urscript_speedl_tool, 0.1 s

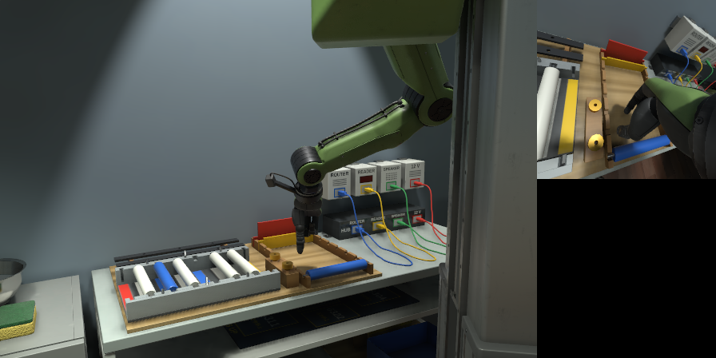R 69 354 1040, -7 99 -13, 15 14 98, 16, tips 15 25 125, 15 68 126, 6 43 74, -10 40 66. Base. Camera 437, 0 18 98, 100 3 0

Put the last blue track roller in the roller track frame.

speedl(in_tool([-0.093, -0.003, 0.012, 0.05, -0.21, -0.72]), a=5)
rq_move(212)
set_thumb([0.000, 0.000, 0.000])
set_index([0.000, 0.000, 0.000])
set_middle([0.000, 0.000, 0.000])
set_ring([0.000, 0.000, 0.000])
set_base([0.000, 0.000, 0.00])
